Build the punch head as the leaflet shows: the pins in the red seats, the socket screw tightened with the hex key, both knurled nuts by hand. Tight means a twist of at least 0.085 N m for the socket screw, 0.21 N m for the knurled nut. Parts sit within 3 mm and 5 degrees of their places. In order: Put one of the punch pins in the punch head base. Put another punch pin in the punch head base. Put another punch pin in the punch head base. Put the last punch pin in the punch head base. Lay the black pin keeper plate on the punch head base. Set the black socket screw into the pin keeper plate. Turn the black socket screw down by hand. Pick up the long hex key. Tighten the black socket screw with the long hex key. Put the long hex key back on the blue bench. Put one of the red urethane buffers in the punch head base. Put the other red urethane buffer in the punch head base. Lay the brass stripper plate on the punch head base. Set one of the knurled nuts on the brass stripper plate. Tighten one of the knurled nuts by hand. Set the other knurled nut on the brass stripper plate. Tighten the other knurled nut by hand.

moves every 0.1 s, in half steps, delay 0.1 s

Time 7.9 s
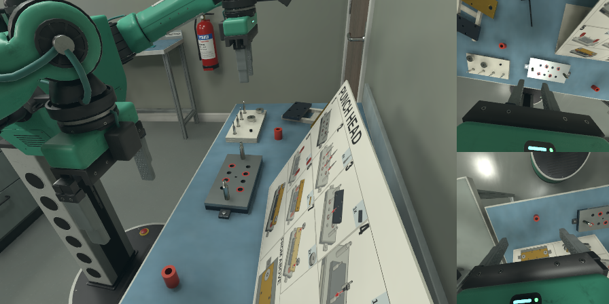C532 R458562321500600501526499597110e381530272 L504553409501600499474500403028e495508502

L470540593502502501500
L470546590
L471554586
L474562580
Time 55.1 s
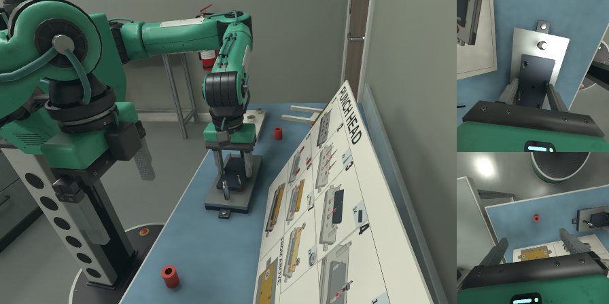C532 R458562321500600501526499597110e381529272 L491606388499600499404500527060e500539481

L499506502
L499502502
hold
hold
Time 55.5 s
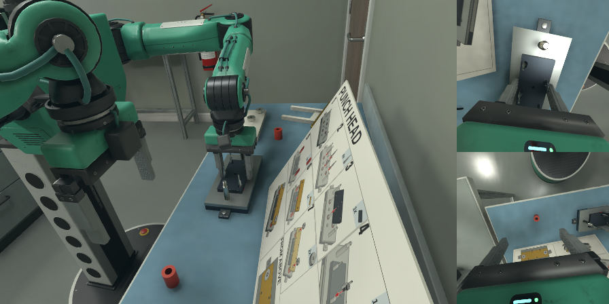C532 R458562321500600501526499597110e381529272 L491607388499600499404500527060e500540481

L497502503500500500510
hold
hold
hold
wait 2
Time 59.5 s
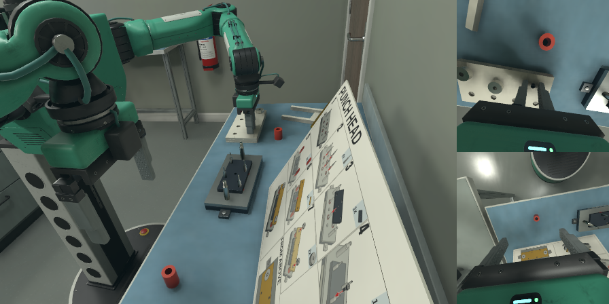C532 R458562321500600501526499597110e381529272 L505608446500600501474501404022e490537536

L499498502500500500478
hold
hold
hold
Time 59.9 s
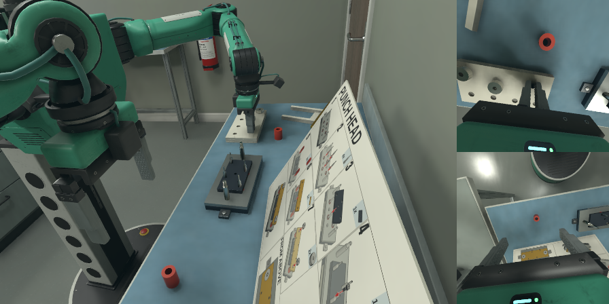C532 R458562321500600501526499597110e381529272 L506608446500600501474501404009e490537536

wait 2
L496486502e500488500
L497474500
L498460499
L497452492500494500500
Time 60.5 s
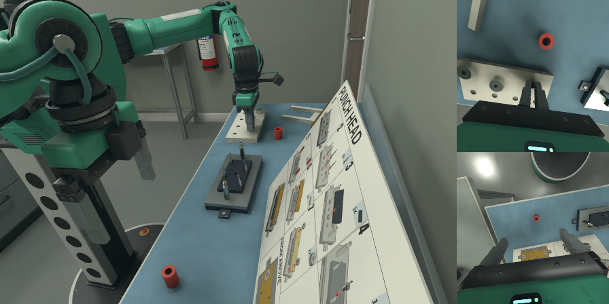C532 R458562321500600501526499597110e381529272 L505606446500600501474501404008e490535536

L490440468500480500500
L484436442499466502500
L481440421500456500500e529470430
L479452411500452500500e529468417
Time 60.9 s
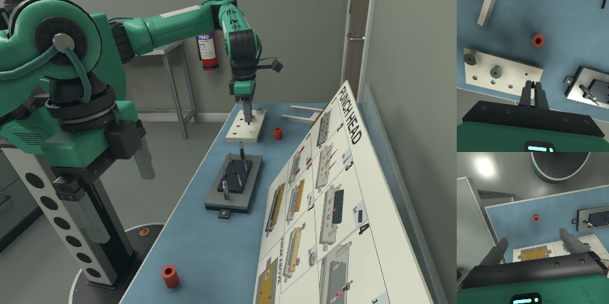C532 R458562321500600501526499597110e381529272 L504594439500600500487500401008e493530531

L476464405500450500500
L475472403498450499500
L477480401498450499500
L477490401498450499500
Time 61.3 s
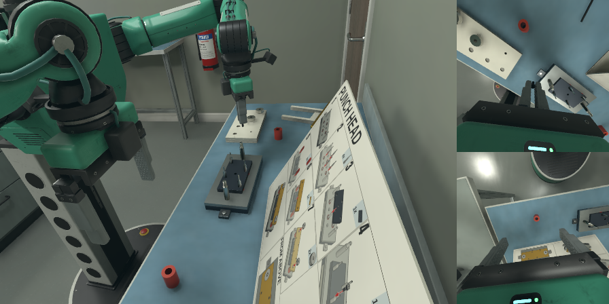C532 R458562321500600501526499597110e381529272 L499587422499600500518501402008e498525512

L475502400497450500500e511496401
L475516403496452499500e505500402
L479534417497456497500
L485552435498462499500
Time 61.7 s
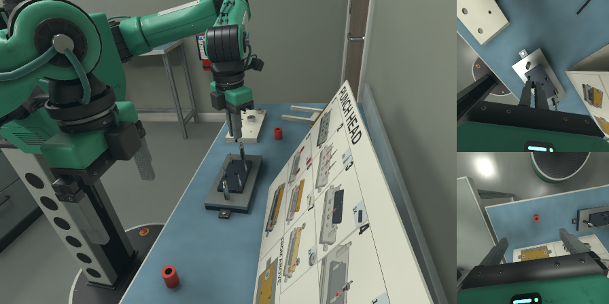C532 R458562321500600501526499597110e381528272 L494586400499600499552500415008e500523491

L491552461498476499500
L496546486498490499500
L497528500
L497516503
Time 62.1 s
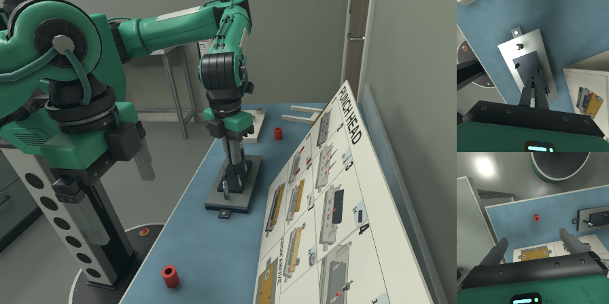C532 R458562321500600501526499597110e381529272 L491597388500600499570499429008e500529481

L499506502
L499504502
hold
hold
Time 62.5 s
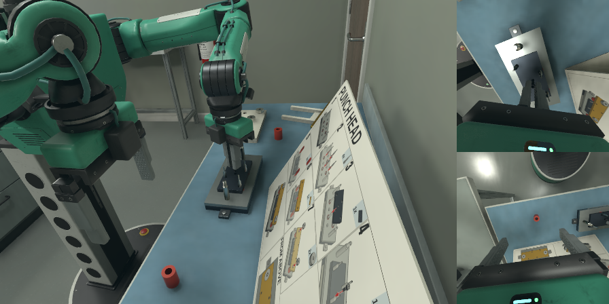C532 R458562321500600501526499597110e381529272 L491600388500600498570499429008e500530481

hold
L499498504
L500500506
L502504504
L500506503
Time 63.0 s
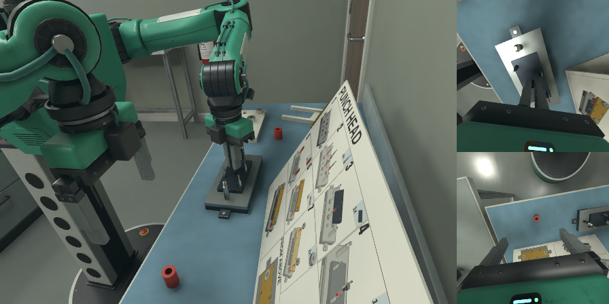C532 R458562321500600501526499597110e381529272 L491600388500600498570499429008e500530481

L499508502
L497508503
L497508503
L499508502
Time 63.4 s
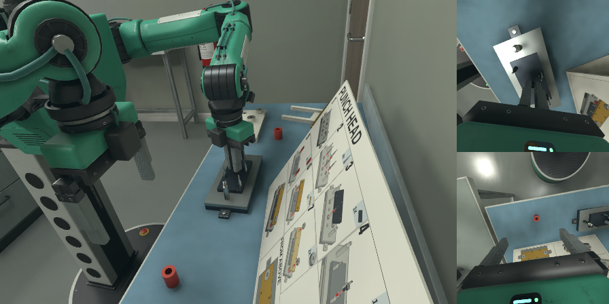C532 R458562321500600501526499597110e381529272 L492602388500600498570499429008e500532481

L499508502
L499508502
L499506502
L499502504
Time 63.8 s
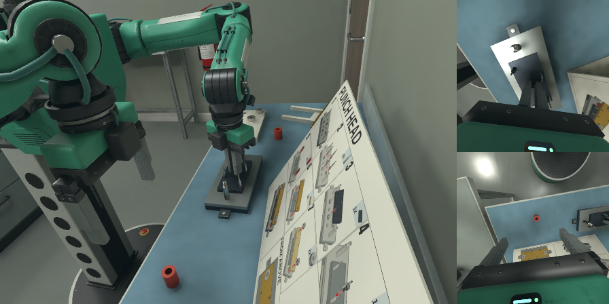C532 R458562321500600501526499597110e381529272 L492604388500600498570499429008e500533481

hold
hold
L499500504500548500500e500498497
L500500503500598500500
L500500503500620500500
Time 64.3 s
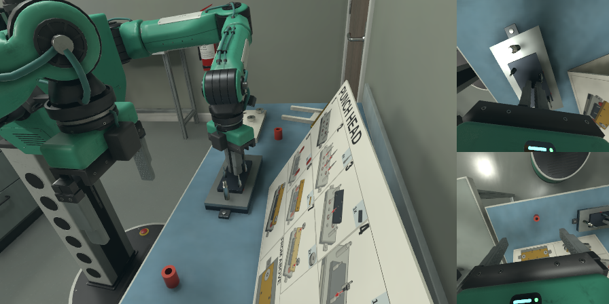C532 R458562321500600501526499597110e381528272 L492604388500600498561499421008e500533481

L500500503500622500500e500504494
L500500503500622500500
L499500504501622498500
L499500504501622498500e500502494
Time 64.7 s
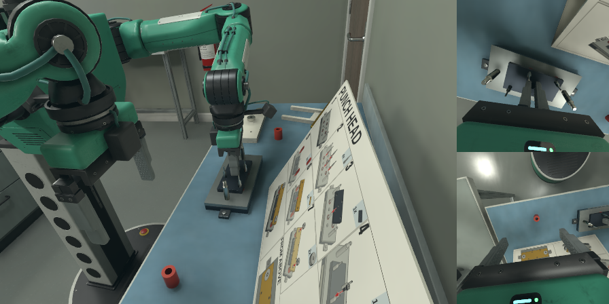C532 R458562321500600501526499597110e381528272 L492604388499600499478499402008e500533481

L499500504501622498500
L499500504501622498500e500502494
L499500504501622498500
L499500504501622498500e500502494
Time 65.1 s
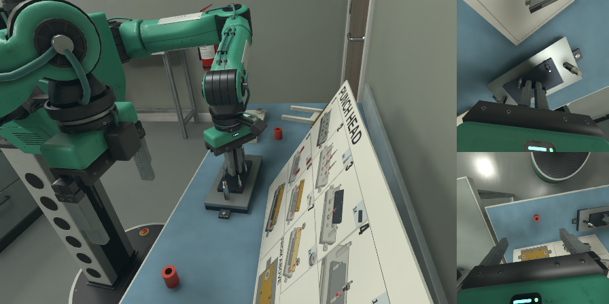C532 R458562321500600501526499597110e381528272 L491604388500600499411500455008e500534480

L499500504501622498500
L499500504501622498500e500500494
Re504506501 L499500504501622498500
L499500504501622498500e500500497
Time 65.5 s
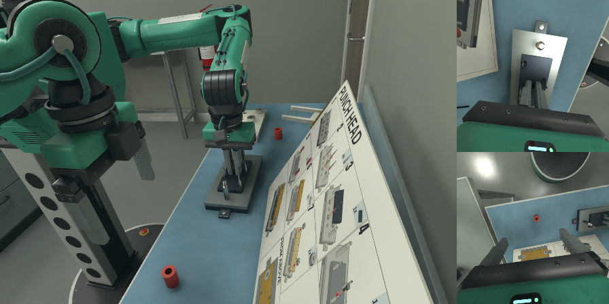C532 R458562321500600501526499597110e381528272 L491604388501600499409501540008e500534480

Re503508500 L499500504501622498500
L499500504501622498500e500500500
L499500504501622498500
L500500506500624500500e500500500
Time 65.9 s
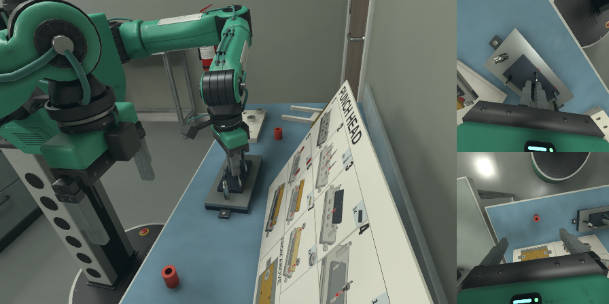C532 R457563321500600501526499597110e381529272 L491604388501600499473501596008e500535480

L500500506500622500500
L500500506501622498500e500498503
L500500506501622498500
L500500503500622500500e500502500
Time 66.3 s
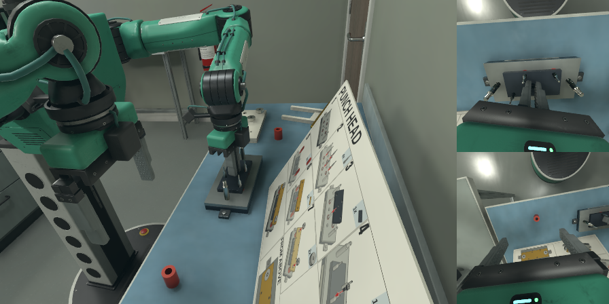C532 R457562321500600501526499597110e381528272 L491604388501600499549501587008e500535481

L500500503500614500500
L500500503500572500500
L499500504500528500500
hold
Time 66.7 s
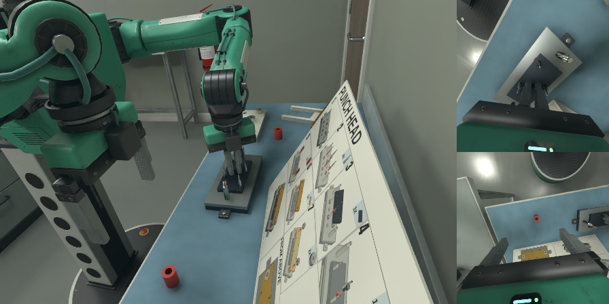C532 R458562321500600501526499597110e381528272 L491604388500600498598500520008e500535481

hold
L499500504500494500510
L500500503500484500506
L499500502500448500500e500498494
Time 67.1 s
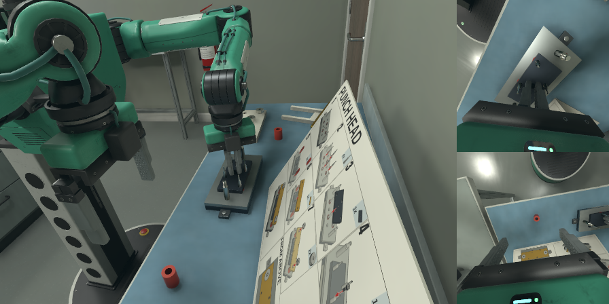C532 R458562321500600501526499597110e381528272 L491604388500600498598500518008e500535481

L497498500500410500500
L496496502500388500500e500498494
L497498503500384500500
L499498502500386500500e498496496
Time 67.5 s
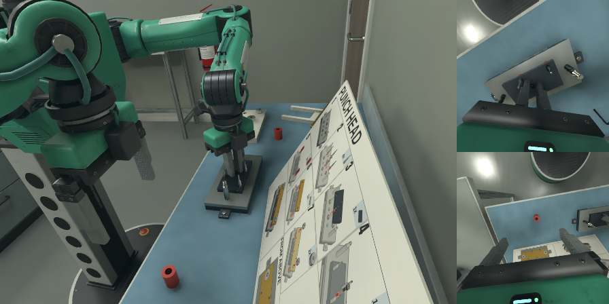C532 R458562321500600501526499597110e381528272 L491605388501600498573501568014e500535481

Re504506501 L499498502500386500500
L499496502500384500500
L499494502500384500500
L497500503500384500500
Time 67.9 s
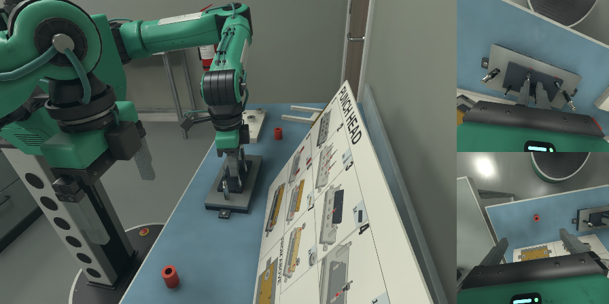C532 R458562321500600501526499597110e381528272 L491604388501600499510501600014e500533480

L500498500500384500500
L500500500500386500500e500502494
L499500502500386500500
L499498502500384500500
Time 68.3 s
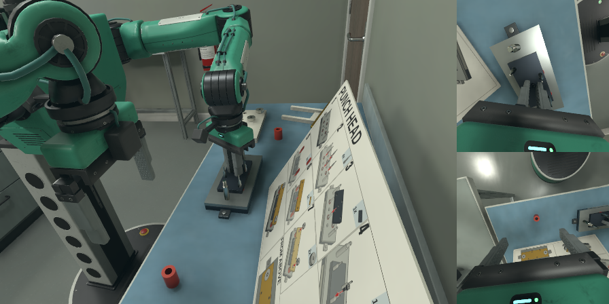C532 R458562321500600501526499597110e381528272 L491605388501600500425501566014e500534480

L499498502500384500500e500502497
L499498502500384500500
L499498502500386500500e500498497
L500498503500386500500
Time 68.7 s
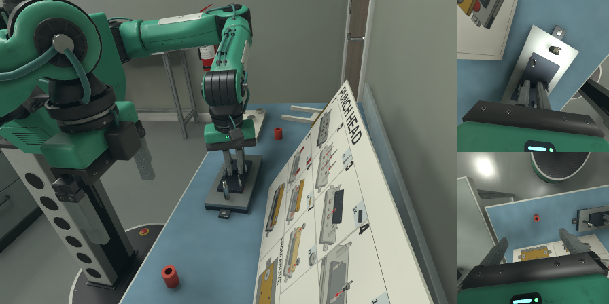C532 R458562321500600501526499597110e381528272 L492604388500600500401500488014e500534480

L500498503500386500500e500498500
Re503508500 L499498504498384499500
L499498504498388499500e500498503
L497498503499410502500
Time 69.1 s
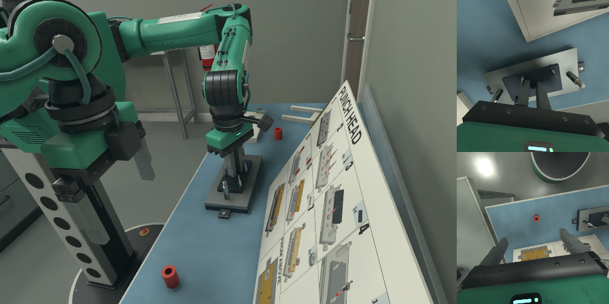C532 R458562321500600501526499597110e381528272 L492604388500600500442500419014e500534480

L499496502499434502486
L497500503500462500500
L500498503500490500500
L500498503500544500500e500500497
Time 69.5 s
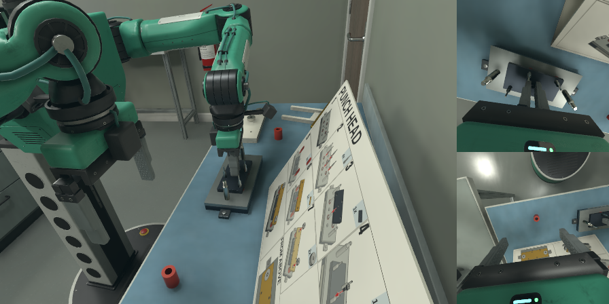C532 R458562321500600501526499597110e381528272 L492604388499600499489499401009e500534480

Re504506501 L499498502500592500500
L499498502500618500500e500502494
Re503506500 L499498502500622500500
L497498503498622499500e500500494
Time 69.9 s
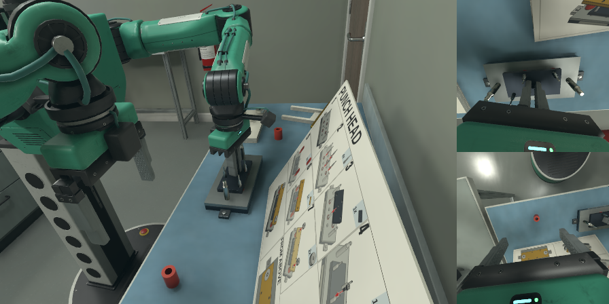C532 R458563321500600501526499597110e381528272 L492604388499600500440499420008e500534480

L497498503498622499500
L497498503501624498500e500500494
L497498503501622498500
L497498503500622500500e500500497
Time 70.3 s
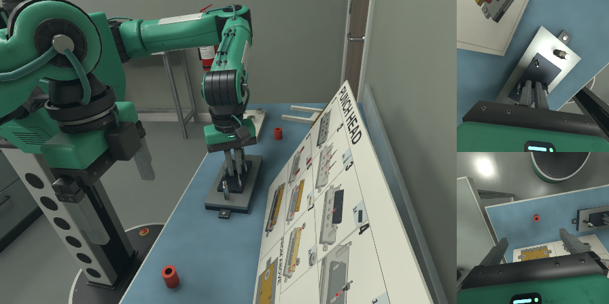C532 R458562321500600501526499597110e381528272 L491604388500600500400500496008e500534480

Re504506501 L499498504500622500500
L499498504500624500500e500500500
L499498504500622500500
L499498504500622497500e500498500
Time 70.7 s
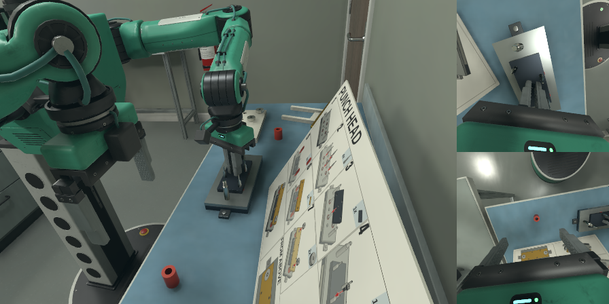C532 R457563321500600501526499597110e381528272 L491604388501600500434501575008e500535480

L499498504500622497500
L499498504500622500500e500500500
L499498504500622500500
Re502500501 L499498504500622500500e500498500
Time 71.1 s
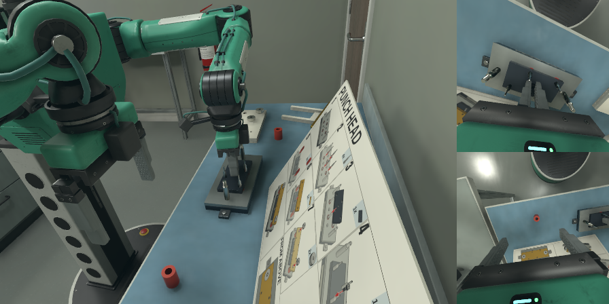C532 R458562321500600501526499597110e381528272 L491605388501600499517501599008e500535481

L499498504501624498500
L499498504501622498500
L499498504500614500500e500500500
L499498504500574500500
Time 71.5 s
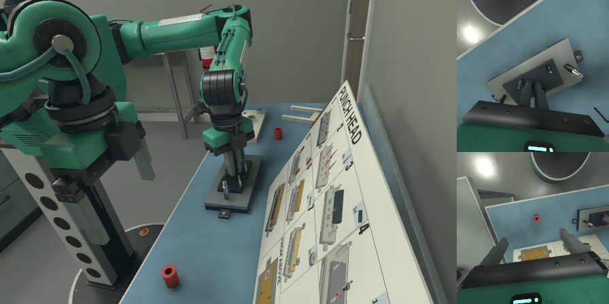C532 R458562321500600501526499597110e381528272 L491605388501600498581500558008e500535481

hold
hold
hold
L499498504500496500510
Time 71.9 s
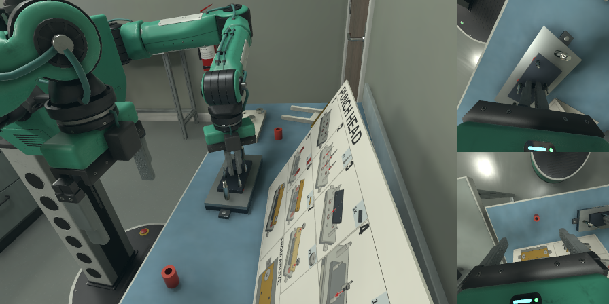C532 R458562321500600501526499597110e381528272 L491605388501600498598500518008e500534481

L500498503500486500506
L500498503500448500500
L499498502500408500500
L496498502500388500500e500498494
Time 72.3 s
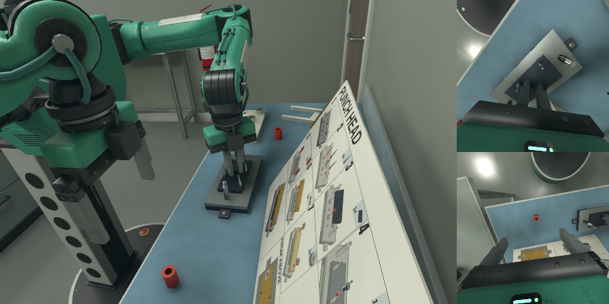C532 R458562321500600501526499597110e381528272 L492604388501600498594500533014e500535481

Re506506500 L496498502500386500500
L497498500500386500500
L499500502500384500500
L499498502500384500500
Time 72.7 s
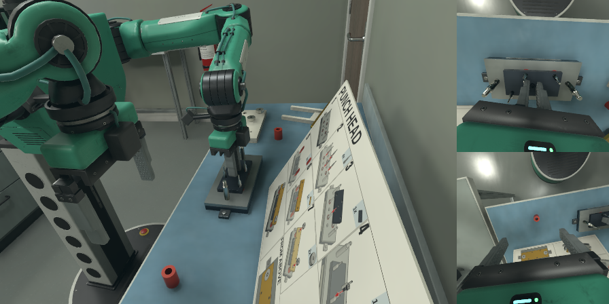C532 R457563321500600501526499597110e381529272 L491604388502600499540500592014e500534481

L499498502500386500500e500500494
L499498502500386500500
L499498502498384499500e500498494
L497498500498384499500
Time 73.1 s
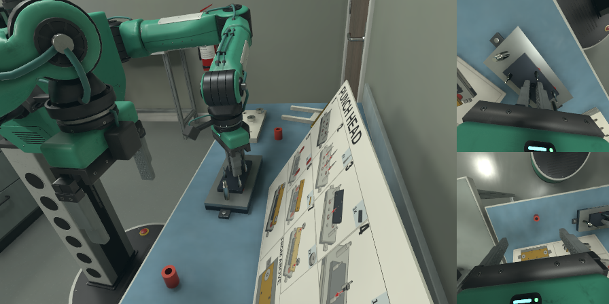C532 R458562321500600501526499597110e381528272 L491605388501600500449501586014e500534480

L499498502500386500500e498498496
L499498502499386502500
L502496501500384500500
L502494501500384500500e500496497
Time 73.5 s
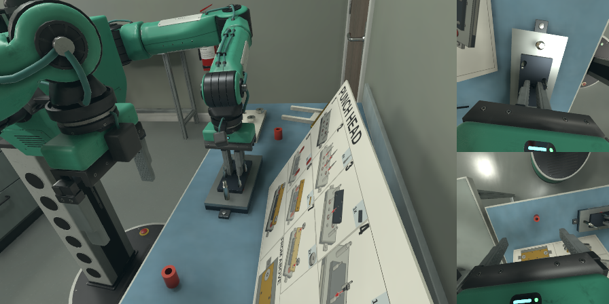C532 R458563321500600501526499597110e381530272 L491605388501600500402501520014e500534480

L497500503500386500500
L497498503498386499500
L500500503498384499500e500500500
L500498503499384502500
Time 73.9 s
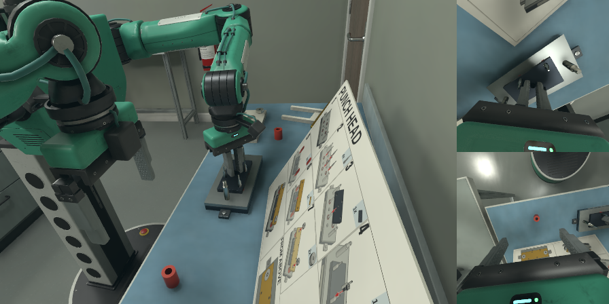C532 R458562321500600501526499597110e381529272 L492604388500600500419500441014e500534480

L500498503499388502500
L499498504500410500500
L497498503500434500486e500498500
L497498503500462500500
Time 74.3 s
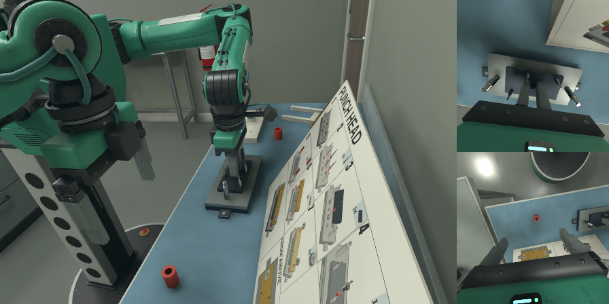C532 R458562321500600501526499597110e381529272 L492604388500600499479499402014e500534480

L499498502500490500500
L499498502500544500500
L499498502498592499500e500500497
L499498502500618500500
